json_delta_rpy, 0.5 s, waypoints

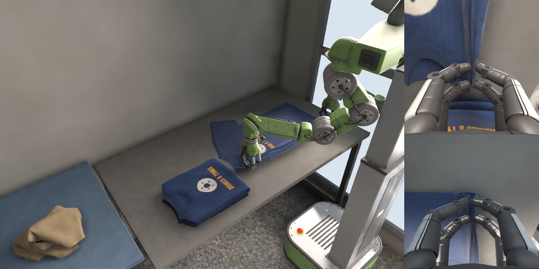R 321 -200 48, 1 0 -100, -100 0 -1, 0, tips 18 -10 144, 18 7 143, -18 9 144, -18 -8 143. L 324 407 49, 0 0 -100, -100 0 0, 2, tips 19 11 144, 18 -8 143, -18 -8 143, -18 9 143. Base. Camera -493 1202 1106, 67 -43 -60, -58 -81 -6

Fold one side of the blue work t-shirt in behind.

{"right": {"position": {"x": -1.1, "y": 1.1, "z": -1.3}, "rotation": {"roll": 0.0, "pitch": 0.1, "yaw": 0.1}, "thumb": {"thumb_x": 0.0, "thumb_y": 21.9, "thumb_z": -12.2}, "index": {"index_x": 0.0, "index_y": -29.1, "index_z": -18.3}, "middle": {"middle_x": 0.0, "middle_y": -30.9, "middle_z": -19.2}, "ring": {"ring_x": 0.0, "ring_y": 29.8, "ring_z": -18.4}}, "left": {"position": {"x": -1.1, "y": 0.9, "z": 0.6}, "grip": 0.00, "thumb": {"thumb_x": -0.1, "thumb_y": -21.6, "thumb_z": -11.5}, "index": {"index_x": 0.0, "index_y": 29.2, "index_z": -18.2}, "middle": {"middle_x": 0.0, "middle_y": 30.0, "middle_z": -19.0}, "ring": {"ring_x": 0.0, "ring_y": -31.0, "ring_z": -19.0}}, "base": {"forward": 2.6, "left": -3.7, "turn_left": 0.0}}
